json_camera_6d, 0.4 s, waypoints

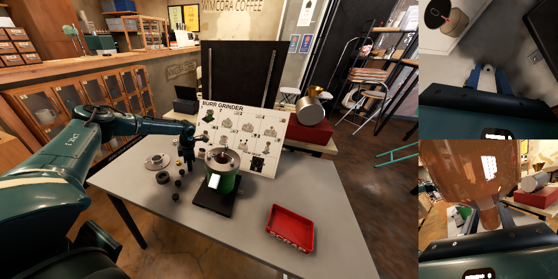R 515 81 331, -60 -46 65, 80 -34 50, 42. L -95 128 722, -1 82 57, 21 56 -80, 32. Base. Head 29 35. Camera 531, 0 -82 -57
{"right": {"position": [0.515, 0.081, 0.331], "rotation": [0.007, -0.817, -0.577, 0.797, -0.344, 0.496], "gripper": 0.042}, "left": {"position": [-0.095, 0.128, 0.722], "rotation": [0.979, -0.111, 0.173, 0.206, 0.558, -0.804], "gripper": 0.032}, "base": [0.000, 0.000, 0.000], "head": [0.501, 0.606]}

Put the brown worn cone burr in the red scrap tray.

{"right": {"position": [0.516, 0.081, 0.331], "rotation": [0.002, -0.820, -0.572, 0.794, -0.347, 0.500], "gripper": 0.032}, "left": {"position": [-0.095, 0.108, 0.709], "rotation": [0.978, -0.116, 0.174, 0.209, 0.561, -0.801], "gripper": 0.032}, "base": [0.000, 0.000, 0.000], "head": [0.487, 0.592]}
